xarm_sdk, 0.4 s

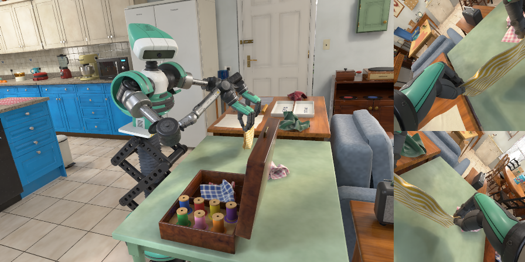R 554 -48 145, -1 -1 -100, 100 7 -1, 0, tips 15 37 125, 22 48 125, 4 48 125, -12 47 122, -28 49 109. L 549 153 144, -2 0 -100, -99 11 2, 0, tips 15 -37 125, 22 -50 126, 4 -49 126, -12 -47 122, -27 -49 109. Base. Camera 812 -1269 564, -37 87 -32, 93 36 -9
right.set_servo_cartesian([554.1, -48.0, 145.1, -179.5, 0.6, 93.9])
right.set_gripper_position(0)
right.move_thumb(14.6, 36.8, 124.7)
right.move_index(21.8, 48.5, 125.1)
right.move_middle(4.2, 47.9, 125.4)
right.move_ring(-12.4, 46.7, 121.9)
right.move_little(-28.1, 49.4, 108.8)
left.set_servo_cartesian([549.3, 152.7, 144.3, 179.0, 0.1, -96.3])
left.set_gripper_position(0)
left.move_thumb(15.2, -37.3, 125.2)
left.move_index(21.6, -50.0, 125.6)
left.move_middle(4.1, -48.5, 126.5)
left.move_ring(-12.5, -46.8, 121.8)
left.move_little(-27.4, -49.2, 109.4)
base.move(0.0, 0.0, 0.0)

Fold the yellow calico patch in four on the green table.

right.set_servo_cartesian([597.6, -47.8, 145.1, -179.7, 0.6, 93.8])
right.move_thumb(15.7, 49.8, 120.3)
right.move_index(20.4, 40.8, 122.2)
right.move_middle(4.5, 45.0, 124.0)
right.move_ring(-12.4, 47.4, 121.9)
right.move_little(-27.9, 49.3, 108.7)
left.set_servo_cartesian([594.4, 153.0, 144.9, 179.5, 0.2, -96.8])
left.move_thumb(15.9, -51.3, 120.5)
left.move_index(20.4, -42.2, 122.9)
left.move_middle(4.5, -43.6, 124.1)
left.move_ring(-12.5, -47.5, 121.8)
left.move_little(-27.4, -49.5, 109.3)
base.move(0.0, -0.1, 0.0)
